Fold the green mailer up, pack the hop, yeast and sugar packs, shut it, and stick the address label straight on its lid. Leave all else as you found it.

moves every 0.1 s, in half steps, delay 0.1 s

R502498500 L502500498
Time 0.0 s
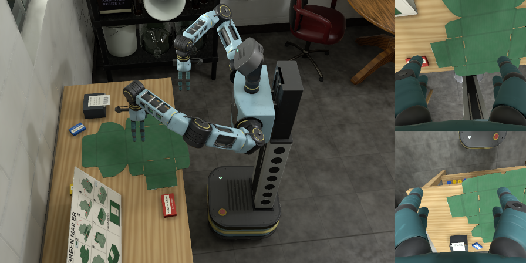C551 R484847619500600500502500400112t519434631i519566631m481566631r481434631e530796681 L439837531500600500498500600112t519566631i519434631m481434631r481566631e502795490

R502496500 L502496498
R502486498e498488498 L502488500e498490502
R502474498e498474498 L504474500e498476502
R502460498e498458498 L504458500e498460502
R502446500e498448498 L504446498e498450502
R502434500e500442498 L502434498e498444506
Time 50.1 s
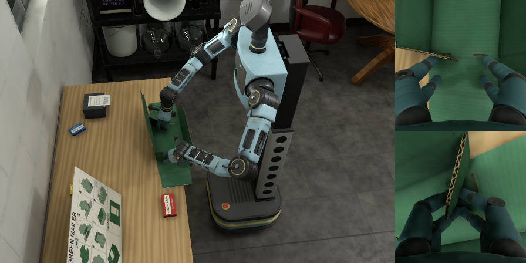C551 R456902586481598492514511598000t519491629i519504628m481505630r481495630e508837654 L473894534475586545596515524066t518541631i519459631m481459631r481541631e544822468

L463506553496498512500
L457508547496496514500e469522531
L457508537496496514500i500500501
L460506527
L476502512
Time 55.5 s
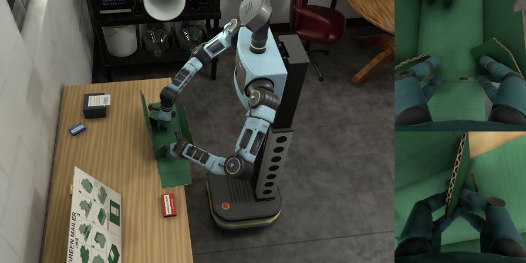C551 R456902586481598491514511598000t519491629i519504628m481505629r481495630e508838654 L476895544484581556598504522060t519538632i519461631m481461631r481539631e542824470

L489486442494498502500t500504500i500497500m500498500r500503500
L509482438482496506500t500504499m500498500r500502500
L535478437470494513500t500507499i500496500m500496500r500504500
L561476439458492517500
L579480443450490521500t499505500i500495500m500495500r500505500
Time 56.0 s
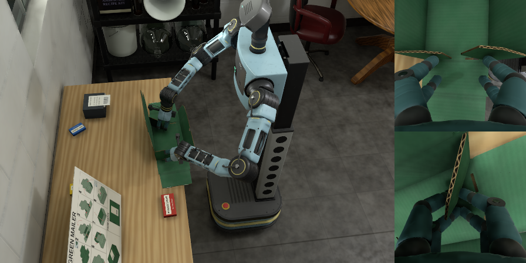C551 R456902586481598491514511598000t519491629i519504628m481505629r481495630e508838654 L479891531478587544596513523071t519544631i519458631m481458631r481542631e548817463

L589496450446488523500t499502500m500496500
L595516458444486525500t500503500i500494500m500494500r500506500
L599536466442486525500i500496500r500504500
L601548470441486527500t500505500i500495500m500494500r500506500
L603556472439486527500i500496500r500504500e534548521
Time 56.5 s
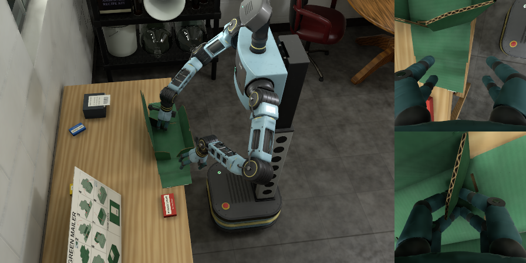C551 R456902586481598491514511598000t519491629i519504628m481505629r481495630e508838654 L498895521460591507590538521081t519549631i519451631m481451631r481549631e560815460

L603556472441486529500t500504500i500496500m500496500r500504500
L592556478448488527500
L574558483458490525500
L548570489474496524500
L524584494486500524500
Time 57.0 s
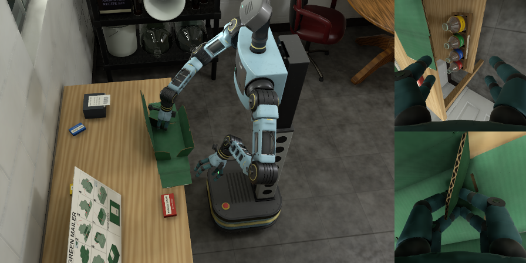C551 R456902586481598491514511598000t519491629i519504628m481505629r481495630e508837654 L514907515445579475579560512089t519553631i519448631m481448631r481552631e566826466

L504594496498504524500
L490594496504506524500
L474576494508508520500
L458554491510508518500e484518516
L436532487512508514500
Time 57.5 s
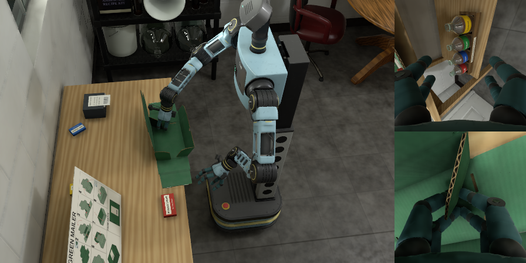C551 R456902586481598491514511598000t519491629i519504628m481505629r481495630e508837654 L511923514431569478569572511089t519553631i519448631m481448631r481552631e566834473

L424518483514508512500
L438508487
L462502493
hold
hold
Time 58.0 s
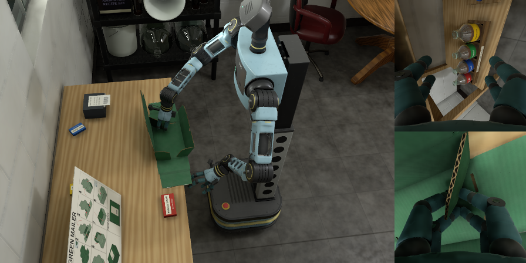C551 R456902586481598491514511598000t519491629i519504628m481505629r481495630e508837654 L501925512427567485566574513089t519553631i519448631m481448631r481552631e563834473

hold
hold
L500466498502500498500
L500432494502500496500
L500412496502500494500
L498410502502500494500
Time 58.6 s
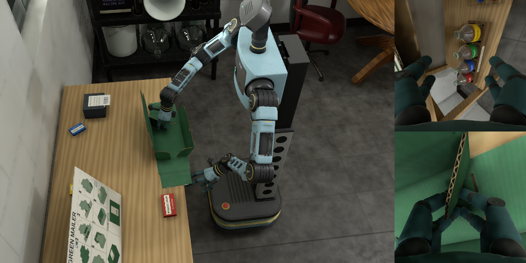C551 R456902586481598491514511598000t519491629i519504628m481505629r481495630e508837654 L501919511428568485567573514089t519553631i519448631m481448631r481552631e564829468

L496414512502500494500e497456468
L494416522502500494500i500498499
L493418532500500494500
L491422540500500494500i500497499
L489426550500500494500i500496499
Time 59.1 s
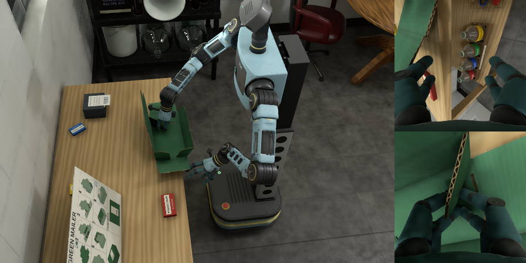C551 R456902586481598491515511598000t519491629i519504628m481505629r481495630e508837654 L501902515431571486570570515087t519553631i519449631m481448631r481552631e563822463

L487434556502500494500
L485442562502500494500i500496499
L485450568502500494500i500496500
L484458582502500492500
L482464590502500492500i500497500e453556551
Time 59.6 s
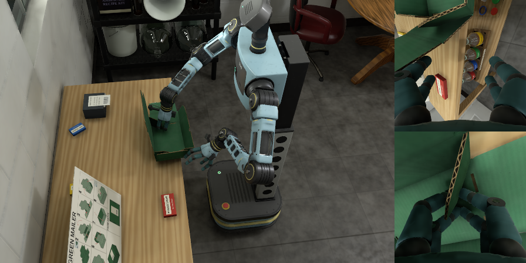C551 R456902586481598491515511598000t519491629i519504628m481505629r481495630e508837654 L499890526435575487573567515090t519553631i519446631m481448631r481552631e559827467

L485474570
L491486542
Li500500499
hold
hold
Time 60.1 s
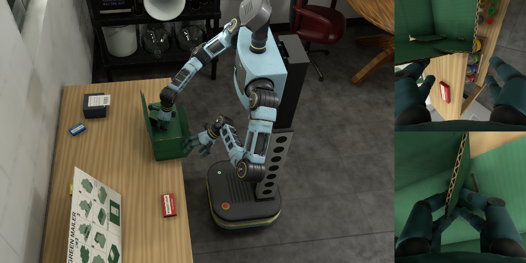C551 R456902586481598491515512598000t519491629i519504628m481505629r481495630e508837654 L497886537437576487575564516091t519553631i519445631m481448631r481552631e554832472

Li500501500
Rt499522487i500471479m500467475r500534473 L490498512500492498500i500500501m500499500r500501500
Rt499523486i500470477m500465473r500536471 L477494532502480494500
Ri500469477 L457490543504474488500i500501501
R500516502500498496500 L437490541504478484500
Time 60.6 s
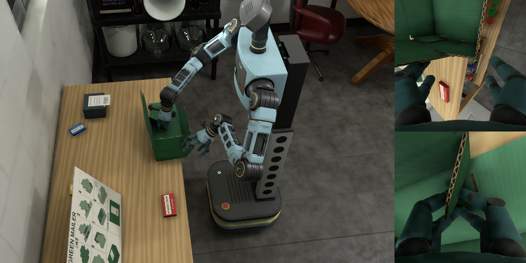C551 R456902586481598491515511598000t519491629i519504628m481504629r481495630e508837654 L494885540440578483575562522090t519553631i519446631m481447631r481553631e551836478

R500516502500498494500 L427490531506486482500t500497500i500504500m500503500r500497500
R500516502498498492500 L422494523506494480500t500493501i500509501m500509501r500491501
R498516502498500490500 L430502523506504482500t500499500i500501500m500501500r500499500
R498516502498500490500 L445516531506514484500t500501500r500502500
R498516502500498490500 L463524535508520480500t500501500r500503499e464496519
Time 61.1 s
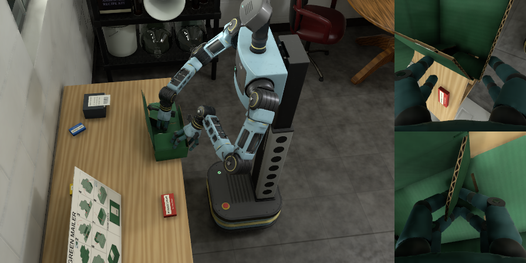C551 R456902586485598490515512598000t519491629i519503627m481504629r481495630e507837653 L481885546451585483581552527088t519553631i519449631m481450632r481550632e542840487

R498516502500498492500 L477522532507524470500
R498516504500498492500 L488510522511528454500t500495501i500506501m500505500r500495500
L498492508513530438500t500492501i500511501m500509501r500491501
L502480496511540436500r500491501
L500480484505558448500t500494500i500512500m500510500r500490500
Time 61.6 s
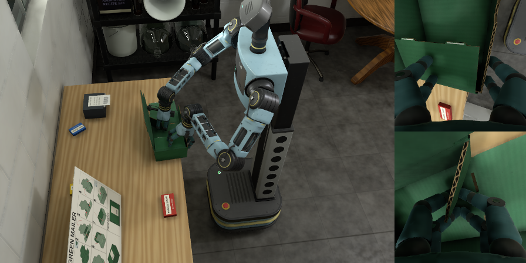C551 R456902586487599490515512598000t519491629i519503627m481504629r481495630e507837653 L480886550477597496597523513078t518547632i519453632m481452632r481547632e534837489

L496486476501576464500t500494500i500511500m500512500r500489500
L491492470500586476500t500501499i500498499m500500499r500501499
L492498476500566486500
L492500484500540492500i500492499m500495499r500503499
Lt500501500m500495500r500502500
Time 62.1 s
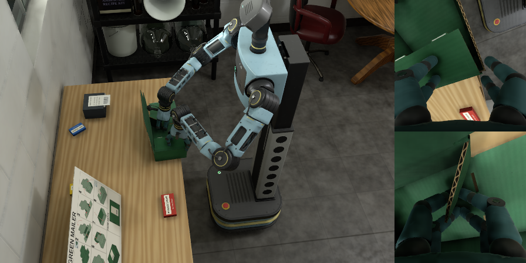C551 R456902586487599489515513598000t519491629i519503627m481504629r481495630e507837653 L479884545494600502594506468075t518546631i519455631m481456631r481546631e530832485

Li500498500
Lm500497500
Li500501500m500497500
R498502500500500500500 L498500500r500499500
hold
Li500501501m500499500
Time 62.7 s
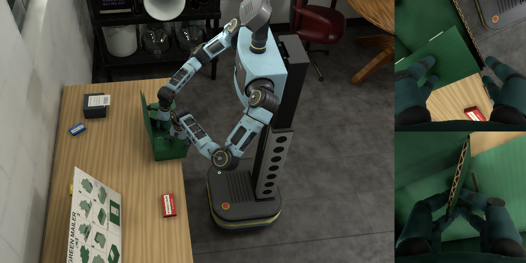C551 R456902586486598490516513598000t519491629i519503627m481504629r481495630e507837653 L479884545494600502594506465077t518546631i519453631m481452631r481547631e530831485

R500502502
R502502502
Lm500501500
R504508504500498496500 L504502500500504500500m500502500
R504516506502496492500 L504504498500512500500t500498500i500502500m500503500r500498500
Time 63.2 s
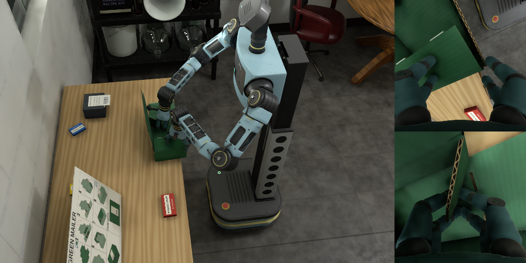C551 R455902586486598489516513598000t519491629i519503627m481504630r481495630e507837653 L479884545495600502594506465076t518546631i519454631m481452631r481546631e530831485

R504518508 L500504492500534500500t500496500i500504500m500505500r500495500
R504518506 L492504486500558498500t500491500i500514500m500513500r500486500
L482504484504578502500t500487500i500521499m500520500r500480499
L472508487508590506500t500486499i500520498m500520499r500481498
L464510489514594510500t500490499i500511498m500514498r500490498
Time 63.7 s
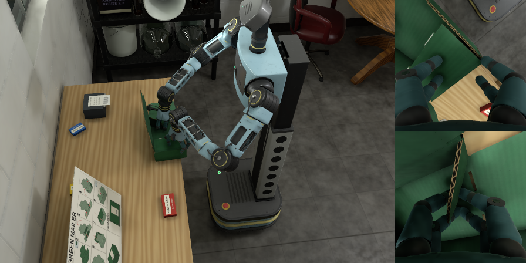C551 R456902586487599490515512598000t519491629i519503627m481504629r481495631e507837653 L477884543495600506574507433050t519537631i519471631m481468631r481529630e529828482

L458516491516594512500t500488499i500508498m500511498r500491498
L460516495514588510500t500494499i500503499m500504499r500497499
L464516501512576508500t500498500i500498501m500497501r500502501
L472524507502556504500t500505501i500490502m500488502r500511502
L480534512494532502500t500503501i500493501m500491502r500508502
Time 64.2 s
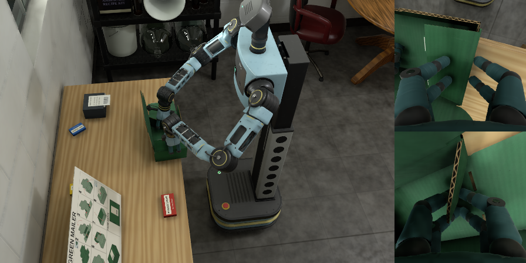C551 R456902586488599490515512598000t519491629i519503627m481504629r481495630e507837653 L470887542496598517525518405040t519529630i519474630m481475629r481526630e527825481

L490540514484516498500t500503501i500494501m500491502r500506501
L496542510478506496500t500498501i500500501m500497502r500500501
L498538504478502496500t500497500i500505500m500504500r500494499
L500534500480500496500t500494499i500510498m500511498r500489498
L500530496486500498500
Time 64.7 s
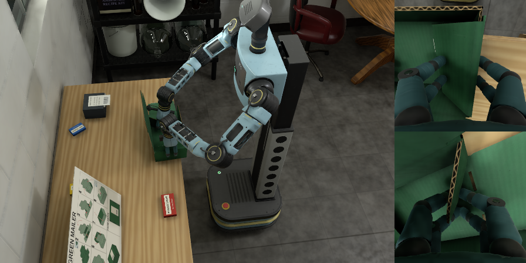C551 R456902586488599490515512598000t519491629i519503627m481504629r481495630e507837653 L469894543499600506519506402041t519530631i519473630m481472631r481529631e523827487

L500526496490500498500t500495499r500490499
L502520496t500496499m500505499r500490498
L502516496496500500500t500496499i500504500m500504500r500490498
L502514496496500500500t500496499i500505500m500504500r500490498
L502510496t500492499i500510499m500509499r500486497
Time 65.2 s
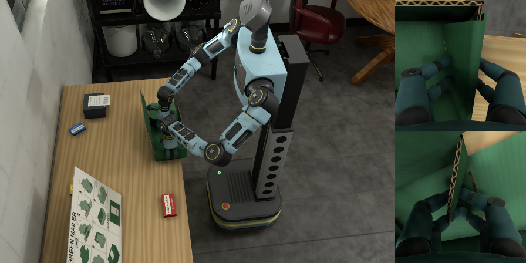C551 R456902586488599490515512598000t519491629i519503627m481504629r481495630e507837653 L469898542500600501519501402029t519524630i519479629m481479629r481523630e523828489

L502508496t500491499i500511498m500510498r500485497
L502506496t500491498i500511497m500511497r500484496
L500504496t500491498i500512497m500511497r500483495
L500506496i500513495m500512496r500483494
L502506494t500491498i500515495m500513496r500483494
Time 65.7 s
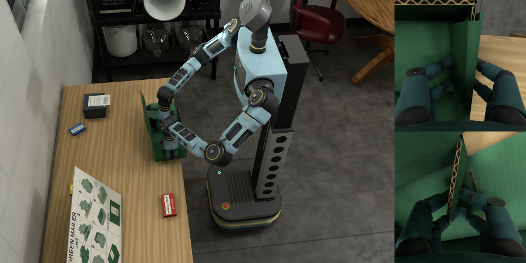C551 R456902586488599490515512598000t519491629i519503627m481504629r481495630e507837653 L470898541499600500519500402018t519518629i519483629m481484629r481518629e523828489

L502506492t500491497i500516493m500515494r500482493
L502508492i500518493m500516494r500481493
Lt500491496i500519492m500517492r500481492
Lm500517492r500481492
Lt500492497i500517492m500516493r500481492
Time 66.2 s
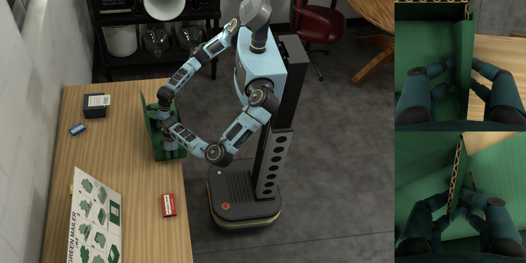C551 R456902586488599490515512598000t519491629i519503627m481504629r481495630e507837653 L470899539500600500519500402007t519513627i519490627m481490627r481512628e523828488

Lt500493498r500483492
Lt500490497i500517492m500516493r500479490
Lt500489496i500518491m500517492r500478489
L500502502t500489496i500519491m500518492r500477489
Lt500493497i500513494m500512494r500484493
L498500502t500498499i500503498m500503498r500496498
L498498500t500501500i500499500m500499500r500501500
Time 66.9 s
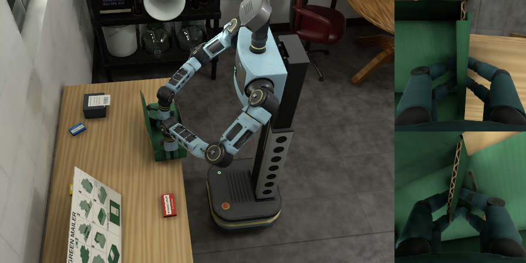C551 R456902586488599490515512598000t519491629i519503627m481504629r481495630e507837653 L470899539499600500519500402005t519512628i519491628m481491627r481512628e524828488

L498494500t500503500i500497500m500497500r500503500
L498482500500498500500t500501500i500500499m500500499r500500499
L498456500t500502500i500499500m500498500r500502500
L498430500t500503500i500498500m500497500r500503500
L498414500i500497500
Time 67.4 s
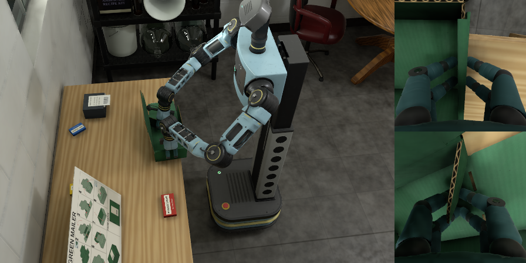C551 R456902586488599490515512598000t519491629i519503627m481504629r481495630e507837653 L470893539499600500519500402011t519515628i519488628m481488627r481515628e523826486

L498414504i500495501m500496501
L496432516t500504502i500493502m500494502r500504502
L494458526500500498500t500504502i500493502m500493502r500505502
L493484534t500505502i500494502m500494502r500505502e478494520
L493504532t500503502m500496502
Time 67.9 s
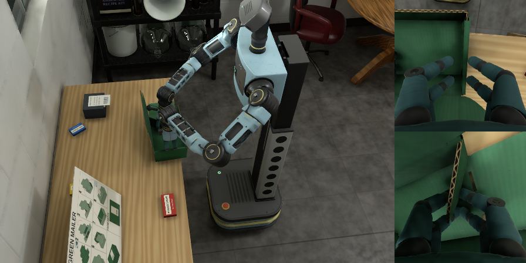C551 R456902586488599490515512598000t519491629i519503627m481504629r481495630e507837653 L469881542500600500520500402024t519521630i519480630m481480630r481520630e520823486

L496522524t500502501i500497501m500497501r500503501
L498532514m500498501
L500526506
L500520502
Lt500501501
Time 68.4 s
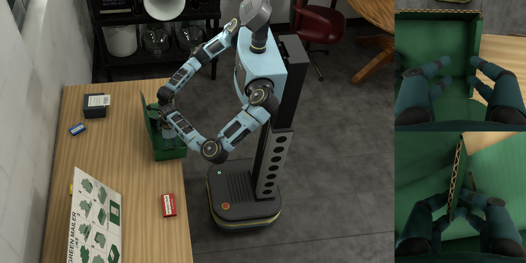C551 R456902586488599490515512598000t519491629i519503627m481504629r481495630e507837653 L468883545500600499519499402029t519523630i519477631m481477631r481523630e519823489

Lr500501501
Li500502500m500502500r500499501
Lt500497500i500507499m500508498r500494499
Lt500494499i500511497m500512497r500489498
Lm500509497r500490498
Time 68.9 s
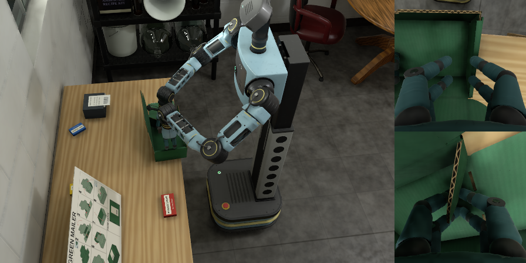C551 R456902586488599490516512598000t519491629i519503627m481504629r481495630e507837653 L468884545500600498520498402022t519521630i519483630m481483630r481521630e518824489

Rt500518490i500476484m500473481r500529480 L500514502t500495499
R504514504t500506497i500491496m500490495r500511495 L500498504t500498500i500499500m500499500r500495499
R504510504t500499500i500501500m500501500r500499500 L500482500t500503501i500491502m500491502r500502501
R504506504t500497500i500503500m500503500r500497500 L502478492t500506502i500487503m500487503r500509502
R506500504t499500500i500501500m500501500r500499500 L504480482i500489502
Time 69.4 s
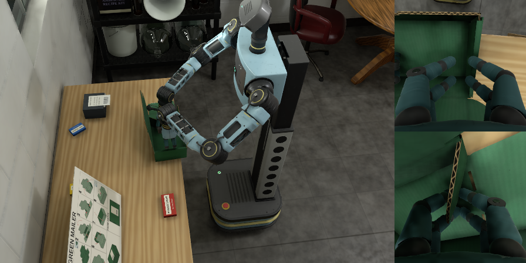C551 R456902587489599490515512598001t519489629i519506628m481505629r481492631e507837653 L468882545500600499519499402025t519522630i519481630m481481630r481520630e519823488

R506486506t500499500i500502500m500503501r500498500 L508500478m500493501
R508468508t500494500i500507500m500510501r500492500 L508518478t500499500i500499500m500499500r500500501
R510434514t500487501i500516502m500516501r500486500 L508532484m500501500r500499500
R514406520500498498500t500493501m500511501r500491500 L506540488t500496500i500504500m500504500r500496500
R516398526500492500500t500493501i500512502m500512501r500490500e489472540 L506544490t500493498i500509498m500510498r500490497
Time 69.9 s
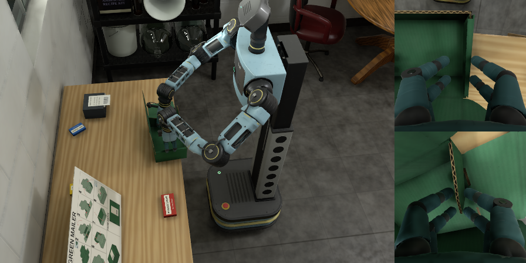C551 R457894588489599490515512598023t519479630i519518629m481518630r481481631e507836657 L469885541500600500520500402031t519523631i519476631m481477631r481524631e521824485

R517408528498480500500t500495501i500508502m500508501r500492501e489470544 L504546492t500499500i500503500m500504500r500495500
R519436534498460502500i500505501m500507500r500494500 L504546494t500502500i500503500m500503500r500497500
R519462538496438504500t500496500i500504500m500505500r500495500 L504542496t500491498i500513496m500513496r500487496
R521480544494422506500i500502500 L502530496t500479492i500528487m500528487r500472486
R521490546492412508500t500497500i500503500m500503500r500497500 L502518498t500477490i500530484m500530483r500470483
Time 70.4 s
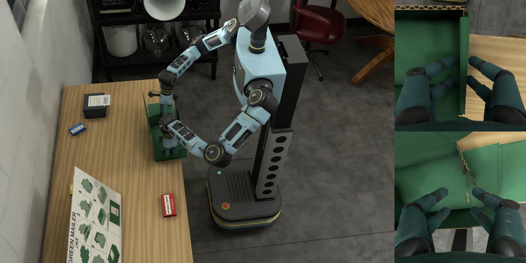C551 R461881595490598485486514598037t519473631i519527631m481527631r481473631e507831668 L469894539500600500520500402006t519512628i519490627m481490628r481511628e523826486

R523494546490406510500 Lt500484492i500524486m500525485r500473484
R523496546490404514500t500498500i500503500m500503500r500498500 Lt500483491i500527483m500528482r500470481
R523496546488404516500m500502500
R523496546488406518500t500498500i500502500m500502500r500498500 Lm500527482
R523496546488406522500r500498500
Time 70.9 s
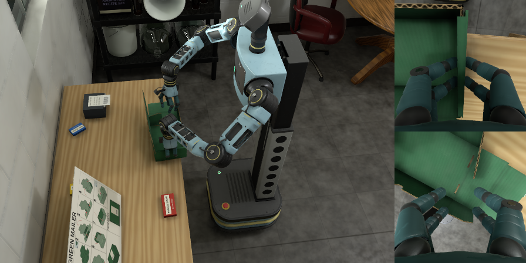C551 R466880604495596473428515568043t519470631i519530631m481530631r481471631e512824681 L469894539500600500520500402003t519511627i519491627m481491627r481511628e523826486

R521496548486406524500t500498500i500502500m500502500r500497500e527456557
R521496546486406526500m500502500
R521496548485408528500t500498500i500503500m500503500r500497500
R523496546485410530500r500498500
R521496544485414530500
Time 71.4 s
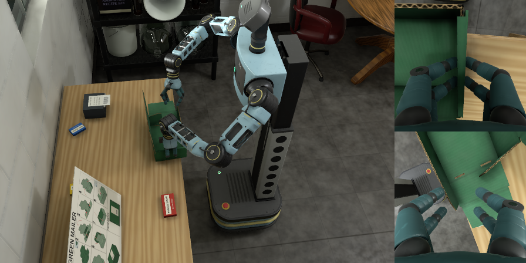C551 R470879613498592462400502509048t519468631i519532631m481532631r481467631e519816692 L469894539500600500520500402003t519511627i519491627m481491627r481511628e523826486

R517496530488438522500
R508498516494464512500
hold
hold
hold
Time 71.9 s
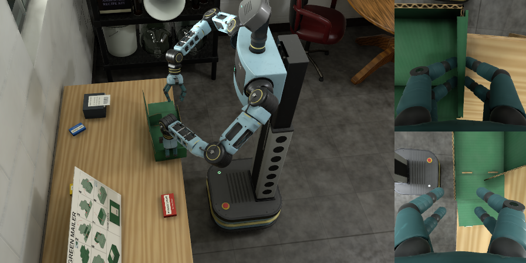C551 R472879617500590457402492482049t519467631i519533631m481533631r481467631e522812696 L469894539500600500520500402003t519511627i519491627m481491627r481511628e523826486

hold
L508506498500504500500
L514506500500508500500
L518506500500512500500
L520506500500512498500
L518506500
